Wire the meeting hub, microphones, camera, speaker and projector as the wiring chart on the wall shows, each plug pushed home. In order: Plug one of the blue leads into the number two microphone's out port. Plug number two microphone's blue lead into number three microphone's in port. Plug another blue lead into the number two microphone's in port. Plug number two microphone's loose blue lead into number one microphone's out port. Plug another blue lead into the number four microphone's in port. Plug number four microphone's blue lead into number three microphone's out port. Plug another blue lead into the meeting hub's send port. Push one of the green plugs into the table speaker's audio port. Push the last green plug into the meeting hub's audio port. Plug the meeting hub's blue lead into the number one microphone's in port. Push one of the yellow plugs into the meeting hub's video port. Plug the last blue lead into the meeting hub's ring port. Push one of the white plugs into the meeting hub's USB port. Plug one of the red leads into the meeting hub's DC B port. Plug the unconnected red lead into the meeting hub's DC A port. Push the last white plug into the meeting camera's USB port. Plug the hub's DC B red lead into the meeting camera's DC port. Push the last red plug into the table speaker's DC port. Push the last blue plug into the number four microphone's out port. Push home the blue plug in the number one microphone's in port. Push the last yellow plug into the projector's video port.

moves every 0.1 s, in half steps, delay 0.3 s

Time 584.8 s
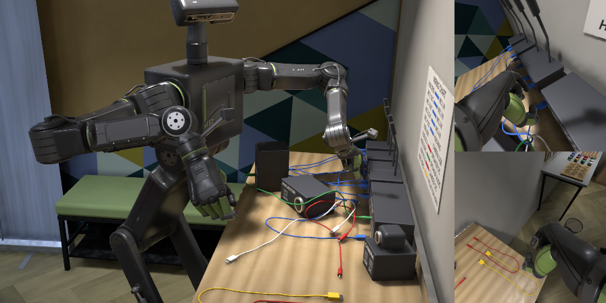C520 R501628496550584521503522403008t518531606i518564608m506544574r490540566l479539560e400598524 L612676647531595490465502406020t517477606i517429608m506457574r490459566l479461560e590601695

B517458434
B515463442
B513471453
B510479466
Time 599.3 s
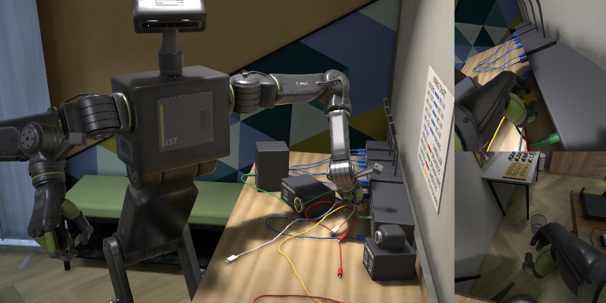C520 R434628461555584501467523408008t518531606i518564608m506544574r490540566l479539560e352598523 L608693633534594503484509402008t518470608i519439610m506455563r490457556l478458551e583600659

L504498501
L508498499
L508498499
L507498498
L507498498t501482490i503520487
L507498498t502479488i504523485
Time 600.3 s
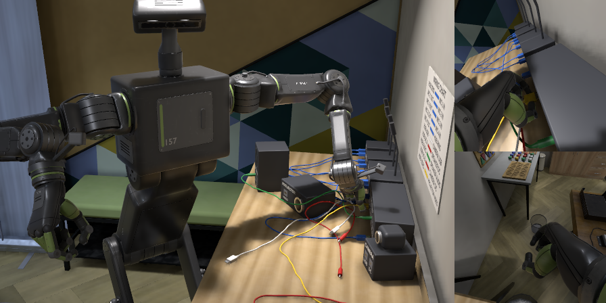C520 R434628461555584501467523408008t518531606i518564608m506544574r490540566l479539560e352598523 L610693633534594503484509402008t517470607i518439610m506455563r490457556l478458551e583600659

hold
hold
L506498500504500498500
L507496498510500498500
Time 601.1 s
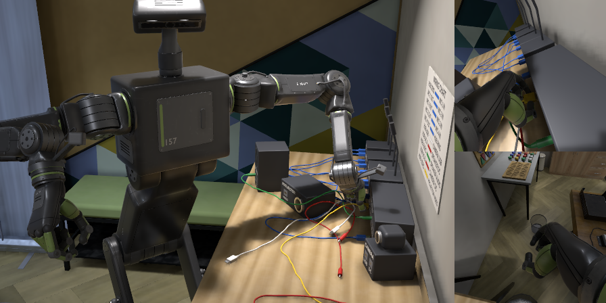C520 R434628461555584501467523408008t518531606i518564608m506544574r490540566l479539560e352598523 L610693633534594506484512402007t515468607i518437610m506455563r490457556l478458551e584600657

L506502502497500500500t507472480i508533471
L506502500487500502500
L506500500480500504500
L506498500478500504500
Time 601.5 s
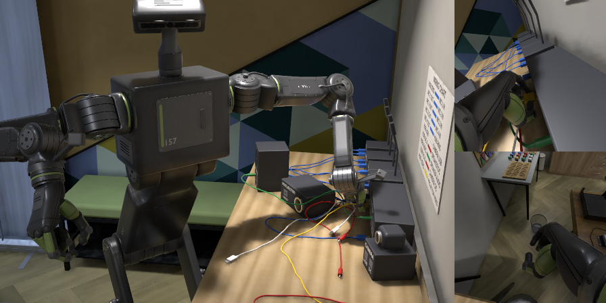C520 R434628461555584501467523408008t518531606i518564608m506544574r490540566l479539560e351598523 L610693633536593512484519403007t515468607i518437610m506455563r490457556l478458551e585602654

L506496500480500504500
L506496500486500501500
L503496500496502499500
L503496500507502498500
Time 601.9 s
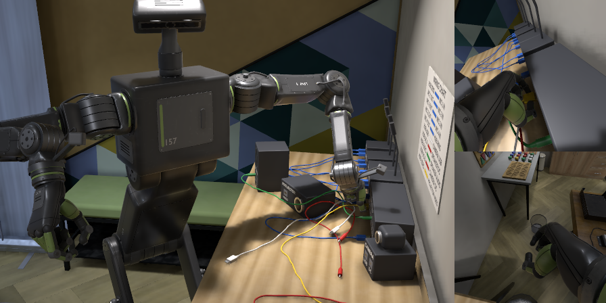C520 R434628461555584501467523408008t518531606i518564608m506544574r490540566l479539560e352598523 L610693633533594501484507402007t515468607i518437610m506455563r490457556l478458551e582600660

L503498500510500498500
L503500500510498498500
hold
L504500501503500500500
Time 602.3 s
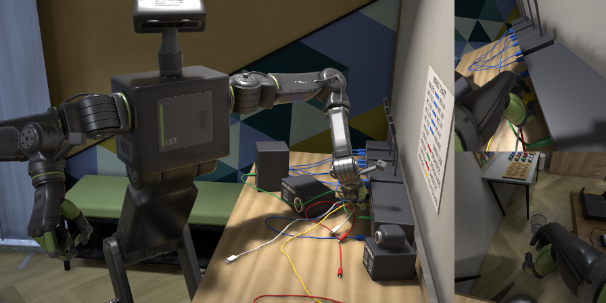C520 R434628461555584501467523408008t518531606i518564608m506544574r490540566l479539560e352598523 L610693633533594498483504401007t515468607i518437610m506455563r490457556l478458551e581599662

hold
hold
L507500498
L511500496
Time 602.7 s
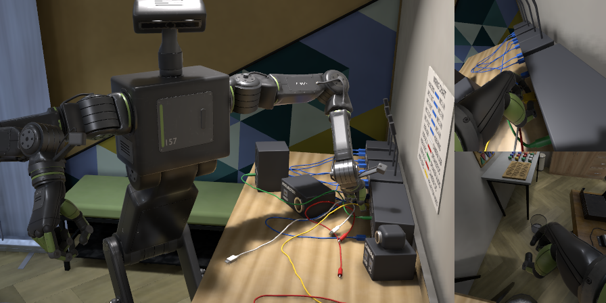C520 R434628461555584501467523408008t518531606i518564608m506544574r490540566l479539560e352598523 L610693633533594502484508402007t515468606i518437610m506455563r490457556l478458551e583600659

L514500496
L517500496
L517500496500502497500
L513500498
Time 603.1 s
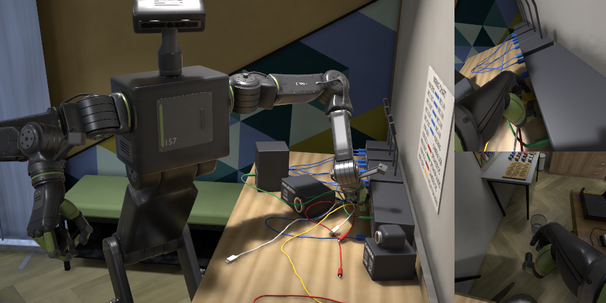C520 R434628461555584501467523408008t518531606i518564608m506544574r490540566l479539560e352598523 L611693633533594503484508402007t515467606i518437610m506455563r490457556l478458551e583600659

hold
Lt508472481i508534473
hold
hold
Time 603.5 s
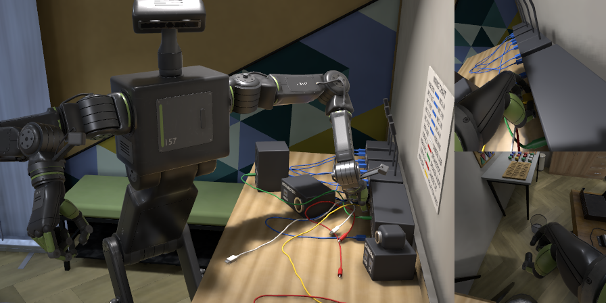C520 R434628461555584501467523408008t518531606i518564608m506544574r490540566l479539560e351598523 L612693632534594503483509402007t514467606i518437610m506455563r490457556l478458551e583600659

L505496497506486500500t509471480i509534471
L504494495511474499500t509470479i509534470
L504496498513480498500
L503498500513492498500
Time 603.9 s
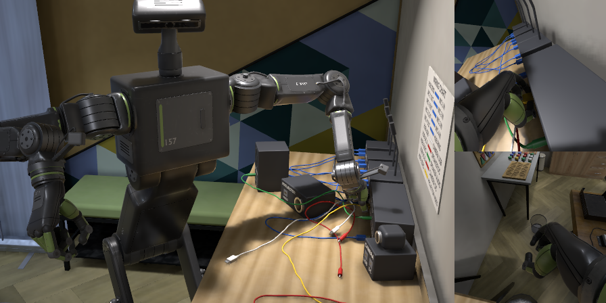C520 R434628461555584501467523408008t518531606i518564608m506544574r490540566l479539560e351598523 L612693632534594503484509402007t515467606i518437610m506455563r490457556l478458551e583600659

L503498503511498499500
L502498504
L502498504497498500500t508471481
L500500503489498501500
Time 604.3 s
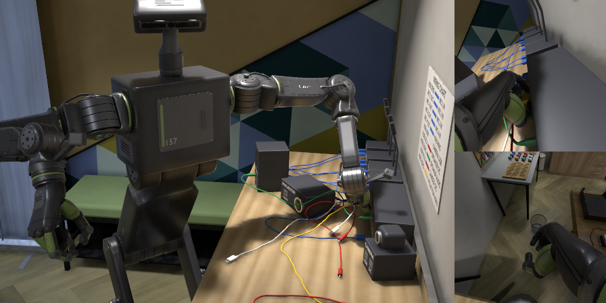C520 R434628461555584501467523408008t518531606i518564608m506544574r490540566l479539560e352598523 L612693632534593515495517402007t516467606i517436610m506455563r490457556l478458551e586602652

L502498501482500500500
L502496501479500500500
L502496501480500501500
L502494501486500501500
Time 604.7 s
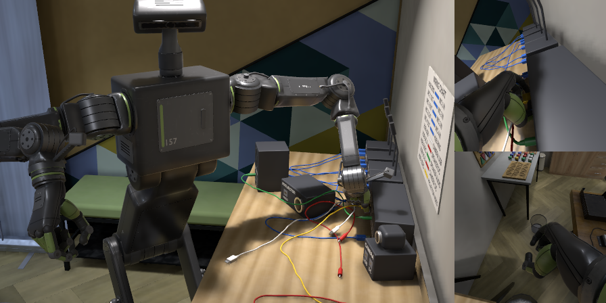C520 R434628461555584501467523408008t518531606i518564608m506544574r490540566l479539560e352598523 L612693632533594511496513401007t517467606i518436609m506455563r490457556l478458551e585602653

L502496501497500500500
L502496501507498498500t507470478i509534472
L502498501511498499500
L502498501511498499500
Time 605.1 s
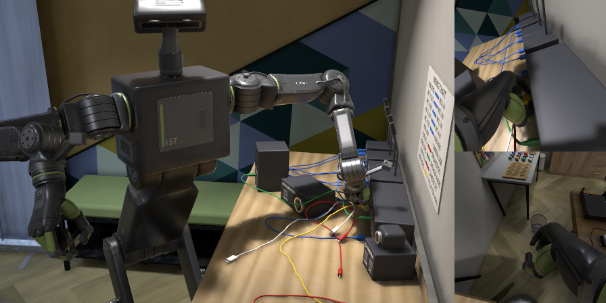C520 R434628461555584501467523408008t518531606i518564608m506544574r490540566l479539560e352598523 L612693632532595499495501400007t517468607i518437609m506455563r490457556l478458551e582600660

hold
hold
hold
hold
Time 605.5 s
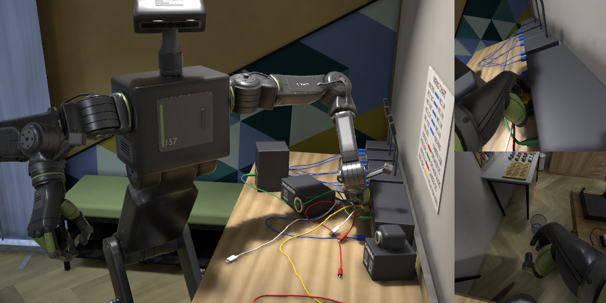C520 R434628461555584501467523408008t518531606i518564608m506544574r490540566l479539560e352598523 L612693631533594506496508400007t517468607i518436609m506455563r490457556l478458551e584601657

hold
L502498501501510498500t503483491i504521488
L500498500501518498500t500501500i500501500
L500498500500514500500t500502500i500498500
Lt499504500i499495500
L501500498t499506501i499494499m500501503r500501502l500501501
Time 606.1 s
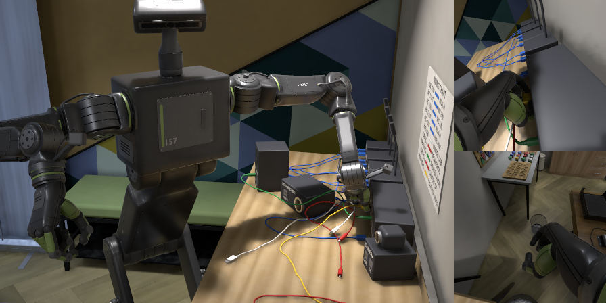C520 R434628461555584501467523408008t518531606i518564608m506544574r490540566l479539560e352598523 L612693632533594505493508401007t517468607i518437609m506455563r490457556l478458551e584601657

L498500499t500504500i500496499m500501507r500504504l501503503
L490500505499502502500i500499498m500502507r500501505l500501504
L481500510496506502500t500500499i500501499m500500506r500501503l500501503
L475500513494506500500m500500505r500499505l500499504
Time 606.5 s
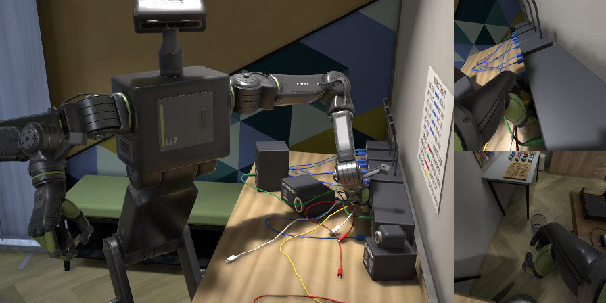C520 R434628461555584501467523408008t518531606i518564608m506544574r490540566l479539560e352598523 L612693631534594503487508401013t517472607i517432609m506456563r490457556l478458551e583600658

L475500510493506499500i500501500l501501504
L477502509494506500500l501501504
L481500507494506500500m500500501r500500502
L488500505r500501501
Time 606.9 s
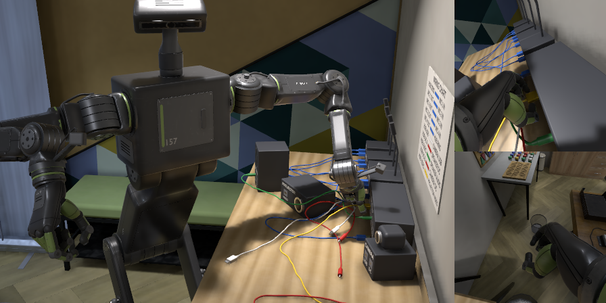C520 R434628461555584501467523408008t518531606i518564608m506544574r490540566l479539560e352598523 L609693633533594500484506401015t517474606i517432608m506457572r490459561l478460555e582600661

Lr500501501l500500501
Lr500501501
hold
hold
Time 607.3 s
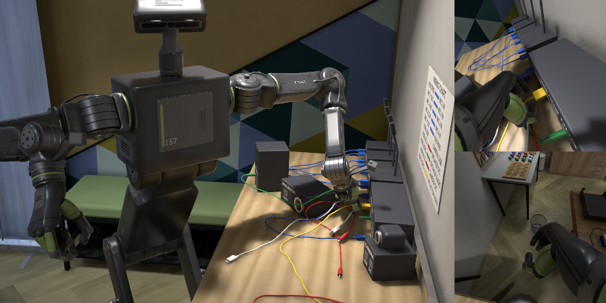C520 R434628461555584501467523408008t518531606i518564608m506544574r490540566l479539560e352598523 L605694633533594495480502402014t517474606i517432608m506457574r490459565l479461559e580599664

hold
Lt501495500i501505500
L497500503
Li501505500
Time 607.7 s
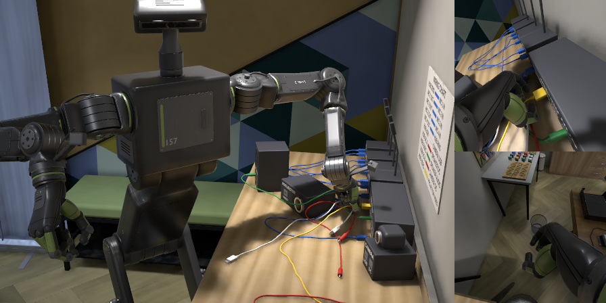C520 R435628461555584501467523408008t518531606i518564608m506544574r490540566l479539560e352598523 L605694633532595495480502402014t517474606i517432608m506457574r490460566l479461560e580599664

Lt500498500i500505500
Li500505500
Lt500499500i501505500
Lt500497500i501505500
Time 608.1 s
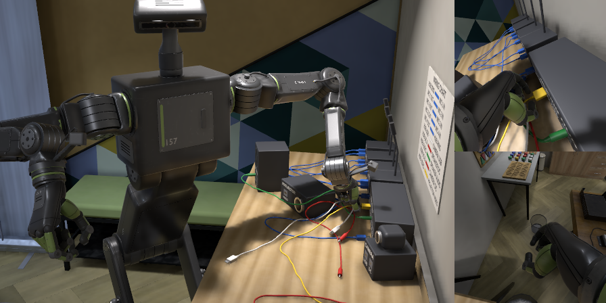C520 R435628461555584501467523408008t518531606i518564608m506544574r490540566l479539560e352598523 L605694633532595495480502402007t518469606i518437608m506457574r490460566l479461560e580599664

Lt500496500i501505500
Lt500496500i500505500
Lt500497500i500505500
Lt500502500i500505499
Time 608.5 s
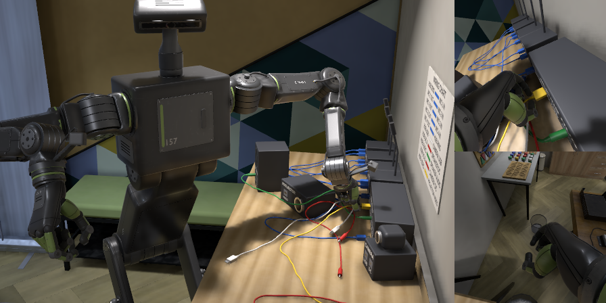C520 R435628461555584501467523408008t518531606i518564608m506544574r490540566l479539560e352598523 L605694633532595495480502402002t518467607i519443608m506457574r490460566l479461560e580599664

Lt500497498i501504498
Lt502487493i503512492m500499498r500500498l500500498
Lt503479487i505518486m500500497r500500497
Lt503478485i505520484m500500497l501500497
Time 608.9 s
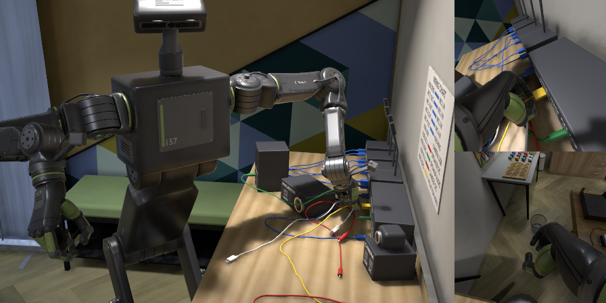C520 R434628461555584501467523408008t518531606i518564608m506544574r490540566l479539560e352598523 L605694633532595495480502402000t517466607i519448609m506457574r490460566l479461560e580599664

L499500504t503478486m500500497r500500497
L500500503m500500497r500500497l501499497
Lt504481489i504518487m500500497
Lt504480488i504518486m500500497r500500497l500500498
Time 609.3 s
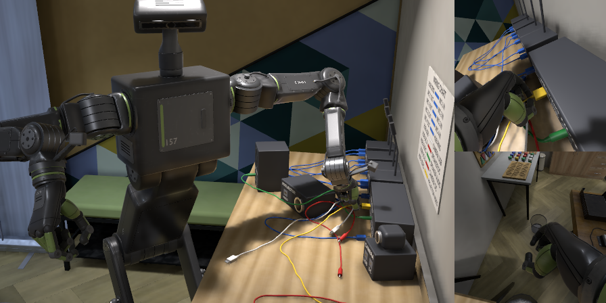C520 R435628461555584501467523408008t518531606i518564608m506544574r490540566l479539560e352598523 L605694634532595495480502402000t518463605i519449607m506457571r490460563l479461557e580599664

Lt505479487i505519485m500500497l500500498
L503500500i505519485m500500497r499500497l500500498
Lt505482489i504517486m500500497l500499498
Lt506481488i504518486m500499498r500499498
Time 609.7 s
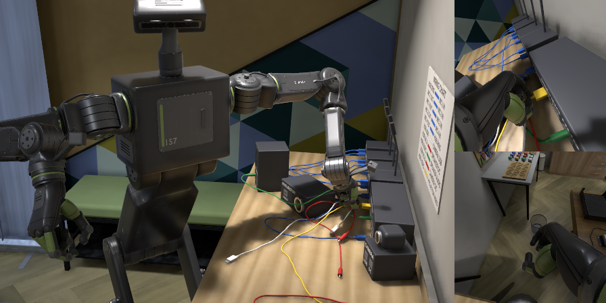C520 R434628461555584501467523408008t518531606i518564608m506544574r490540566l479539560e352598523 L605694634532595496480502402000t515459604i520451606m506457567r491460560l479460554e580599664

Lt506480487i504519484m500499498l500499499
Lm500499499l500499499
Lr499499499
Ll500499499
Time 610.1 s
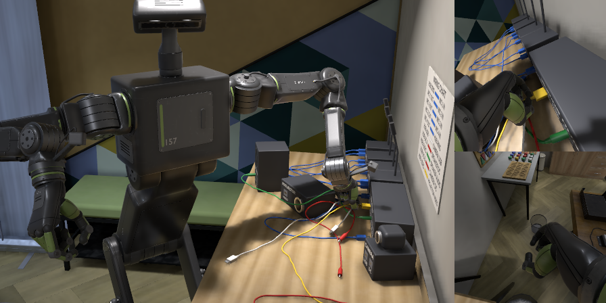C520 R434628461555584501467523408008t518531606i518564608m506544574r490540566l479539560e352598523 L605694634532595496480502402000t515459604i520452606m506456564r490460557l479460552e580599664

L503500500t508474479i506524476r499498499
L506502502t509473477i507525474
L509502502i507526473
L513502501498498499500t509473476
L515498497497494497500
L518494492497494497500t511476479i506521476
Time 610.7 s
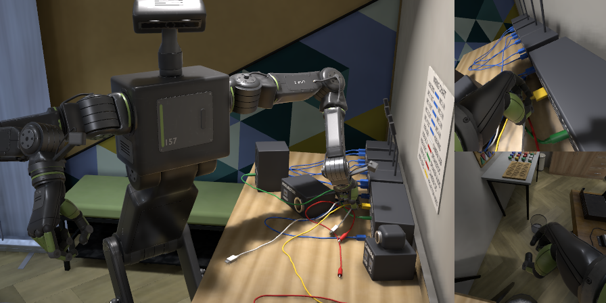C520 R434628461555584501467523408008t518531606i518564608m506544574r490540566l479539560e352598523 L605694634532595496480502402000t514456604i520452607m506455563r490458556l478458551e580599664

L522492487498494496500t512479481i505519479
L524490484498494496500
L527490484
L530490484497496497500
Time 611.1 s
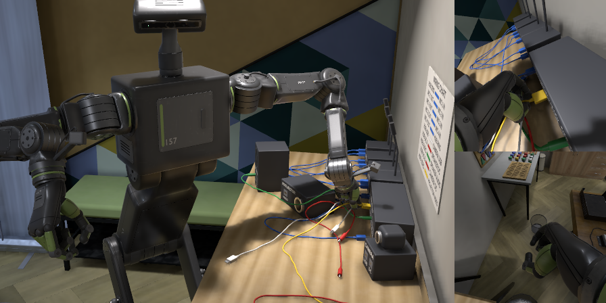C520 R434628462555584501467522408008t518531606i518564608m506544574r490540566l479539560e352598523 L606695635531595497484502401000t511450602i521459603m506455563r490457556l478458551e581599663

L533490481498494496500t512479480
L535490480498494496500
hold
L537490479
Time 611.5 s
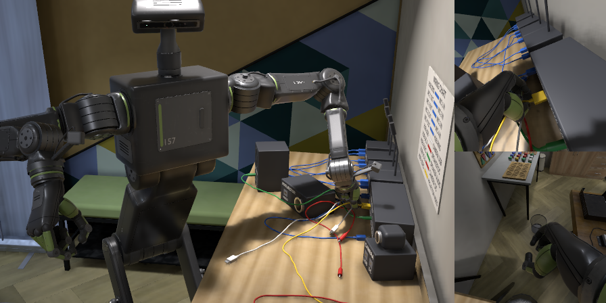C520 R434628462555584501467522408008t518531606i518564608m506544574r490540566l479539560e352598523 L606695636532595498487502401000t511449602i521459603m506455563r490457556l478458551e581599662

hold
hold
L537490479497498497500
hold
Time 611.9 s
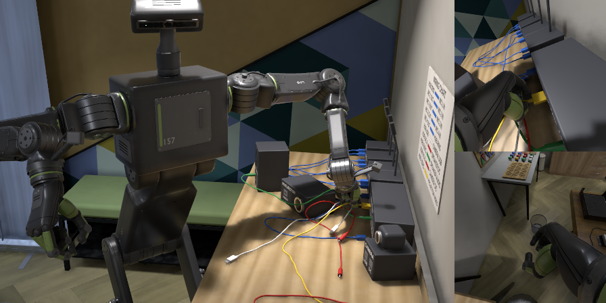C520 R434628462555584501467523408008t518531606i518564608m506544574r490540566l479539560e352597523 L607695636532595499489503401000t511448602i521459603m506455563r490457556l478458551e581600662

hold
L529492482497502497500t511483483i504516482m500500501r500500501l500500501
L523492486497504497500t508496495i501504494m500502503r500502503l500500503
L513494491497506497500t505512503i498487502m500503507r500502505l501502506
L507496495497508497500t506520504i498481504m500499508r500502508l501502507
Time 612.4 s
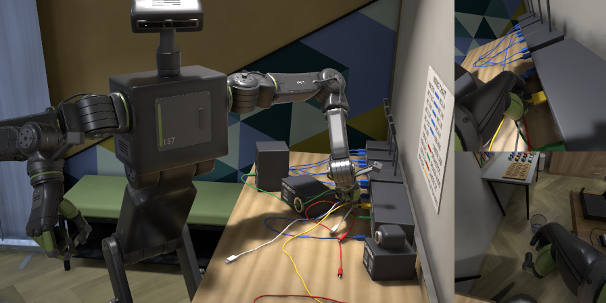C520 R434628462555584501467523408008t518531606i518564608m506544574r490540566l479539560e352597523 L607695636532595499489503401000t511448602i521458604m506455563r490457556l478458551e581600661

L502498501498508499500t507521505i497480504m500499509l501502506
L497500503500506500500t509522506i497485505m500498505r500500504l501501505
L495494496500506500500t509517503r500500502l500500504
L494490492500506500500t507509500m500500501
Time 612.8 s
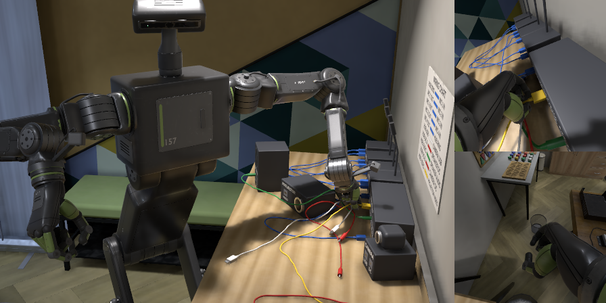C520 R434628461555584501467523408008t518531606i518564608m506544574r490540566l479539560e352598523 L607695635533594496484502401000t511455602i520450603m507457570r490460563l479460557e581599663

Lt504504500i500501500
Lt498494499
Lt496491499
hold
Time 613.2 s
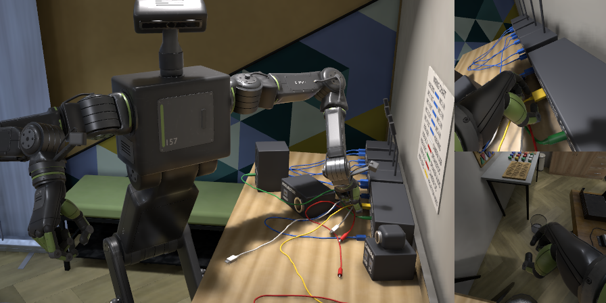C520 R434628461555584501467523408008t518531606i518564608m506544574r490540566l479539560e352598523 L606694634533594495480502402015t522477607i518437608m507456574r490460566l479461561e580599664

Lt498496499l501500500
hold
Ll501500499
Lt500500501l500500499
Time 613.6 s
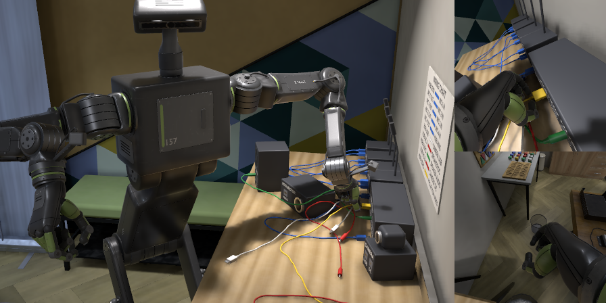C520 R434628461555584501467523408008t518531606i518564608m506544574r490540566l479539560e352598523 L606694634533594495480502402007t518469606i518438608m507456574r490460566l479461561e580599664

Lt500497501i501505500
L500496500t500496501
L501496498t500496500i501505500
Lt500502500i500505500
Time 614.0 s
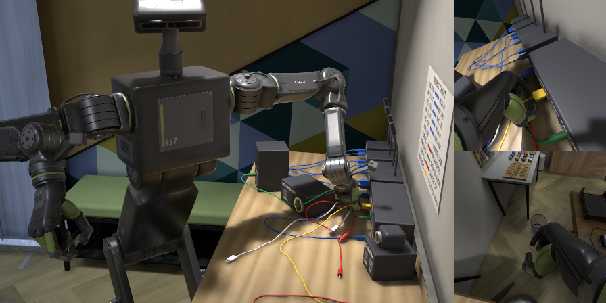C520 R434628461555584501467523408008t518531606i518564608m506544574r490540566l479539560e352598523 L606694634533594495480502402006t518468606i518438608m507456574r490460566l479461560e580599664

L501498498i500505500
L501498498i500505499
L501498498i501505499
Li501505499
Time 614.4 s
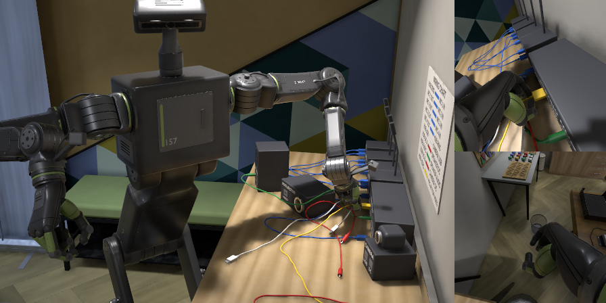C520 R434628461555584501467523408008t518531606i518564608m506544574r490540566l479539560e352598523 L606694634533594495480502402000t518466607i519445608m507456574r490460566l479461560e580599664

Lt500497499i500502499
Lt501494497i501504497m500500498r500500498l500500498
Lt501491496i501506495m500500497r500500497l500500497
Lt500495498i501505497m500500497l501500497
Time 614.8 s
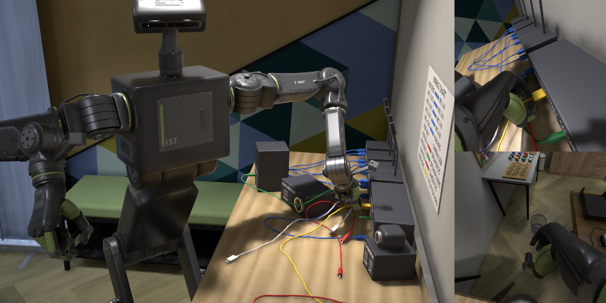C520 R434628461555584501467523408008t518531606i518564608m506544574r490540566l479539560e352598523 L606694634533594495480502402001t517468607i519449608m507456574r490460566l479461560e580599664

Li501504498m500500497r500500497l501500497
Li501505498m500500497r500500497
Lt500494498i501506497m500500497l500500498
Lm500500497r500500497l500500498
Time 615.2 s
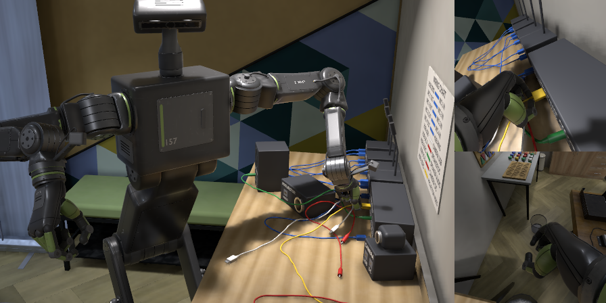C520 R434628461555584501467523408008t518531606i518564608m506544574r490540566l479539560e352598523 L606694634533594495480502402000t518465606i519449608m507456571r490460563l479461557e580599664

L506498500500498500500m500500497l500499498
L510496498500494500500t501494497m500500497r500499497l500499498
L512496495500490500500t501492496i501508495m500500497l500499498
L515496495498490499500t501491496i502509495m500500497
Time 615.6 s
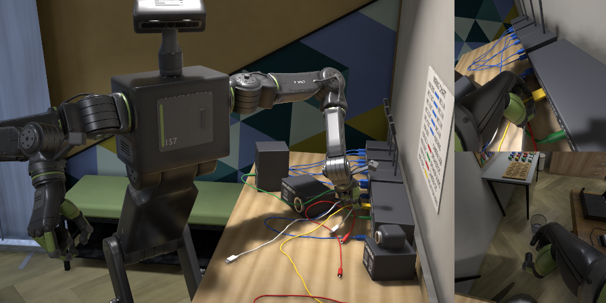C520 R434628461555584501467523408008t518531606i518564608m506544574r490540566l479539560e352598523 L606694634533594495480502402000t517465606i519449608m507456568r490460560l479461554e580599664

L518496494t501490495i501510493m500499498r500499499l500499499
L521494491498500499500t501488494i499510493l500499499
Lt503487493i502512492r500499499
Lr500499499l500499499
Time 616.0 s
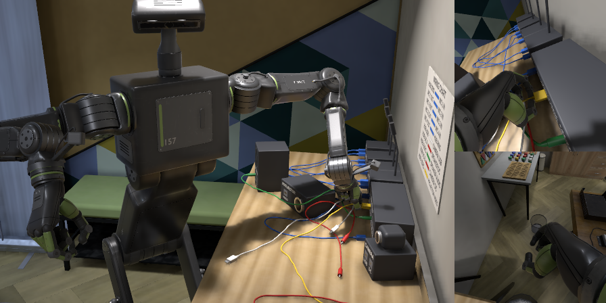C520 R434628461555584501467523408008t518531606i518564608m506544574r490540566l479539560e352598523 L606693634533594497487502401000t517465606i521449608m507456564r490459557l479460552e581599663

hold
Lr499498499
L515498492t504485491i503514490
L518498492498496499500t504481488i504517487
L519496490498492499500
L522496490498492499500i504518487
L523496488498492499500
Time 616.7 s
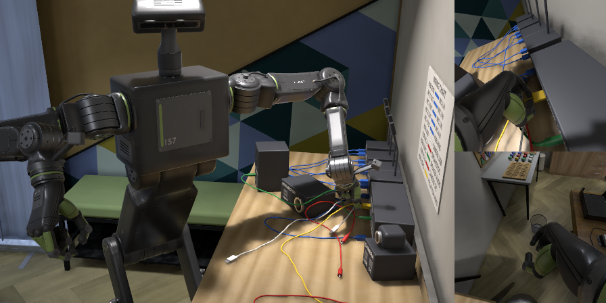C520 R434628461555584501467523408008t518531606i518564608m506544574r490540566l479539560e352598523 L606693634533595497487502401000t516464606i519449608m507455563r490457556l478458551e581599663

hold
hold
hold
L528496490500498497500t505478485i505522482
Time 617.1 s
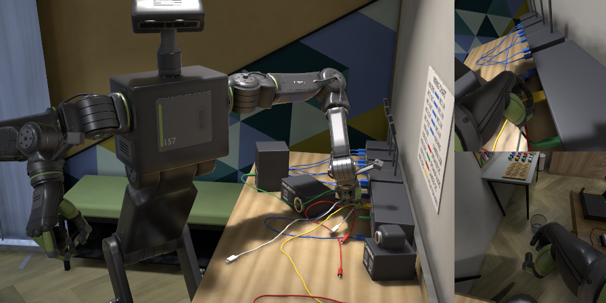C520 R434628461555584501467523408008t518531606i518564608m506544574r490540566l479539560e352598523 L606693634532595499493502400000t515463606i519449608m507455563r490457556l478458551e581599662

L529496488500494497500t506477484i506522481
L532496488498492499500
L535496488498492499500t506477484i506523481
Lm500500499
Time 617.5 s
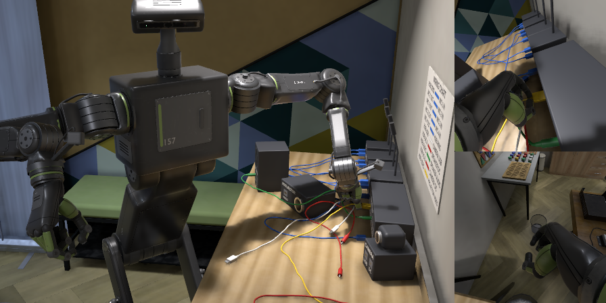C520 R434628461555584501467523408008t518531606i518564608m506544574r490540566l479539560e352598523 L606693634532595501495502400000t515463606i519449608m507455563r490457556l478458551e582599661

hold
hold
L524496494498510496500t506480486i505521483m500500501r500500501l500501501
L514496496498520496500t504490493i502508492m500501505r500502504l501502502
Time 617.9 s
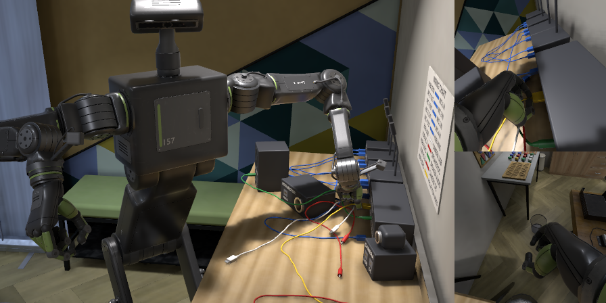C520 R433628461555584501467523408008t518531606i518564608m506544574r490540566l479539560e352597523 L606693634532595502500502400000t515462606i519448608m507455563r490457556l478458551e582600660

L504498498498522499500t503504499i499493498m499501509r500502507l501501505
L497500500500520500500t502509501i498487500m499501506r500502508l501501505
L496500502500516500500t502510502i498487501m499499504l500501503
L495502503500514500500t502509502i499490501m500500502r500501503l500500502
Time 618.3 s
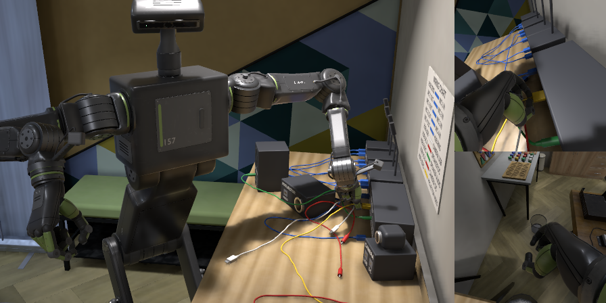C520 R434628461555584501467523408008t518531606i518564608m506544574r490540566l479539560e352597523 L606693634533594499491502400000t515462606i519447608m507456565r490458558l478459552e582599661

L496502502i500498500m500500502r500500502l500500502
Lt500501500m500500502
Lt499498500i500502500m500500503l501500502
Lm500500502l501501502
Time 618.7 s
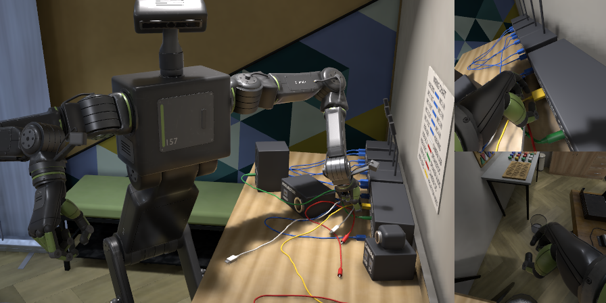C520 R435628461555584501467523408008t518531606i518564608m506544574r490540566l479539560e352598523 L606694633533594495480502402013t518472607i518433608m506456571r490460565l478460557e580599664

Ll501501502
Ll500501502
hold
Ll500500501
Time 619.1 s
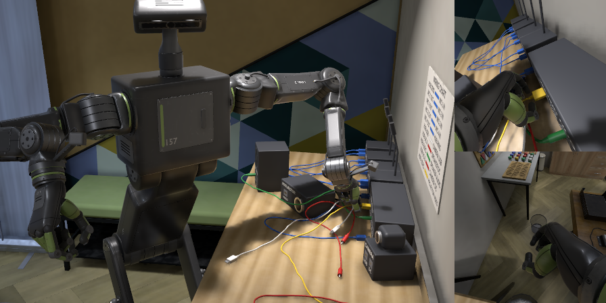C520 R434628461555584501467523408008t518531606i518564608m506544574r490540566l479539560e352598523 L606694633533594495480502402011t517471607i518435608m506456574r490459566l479461559e580599664

hold
L497496503
L495482503
L492462503
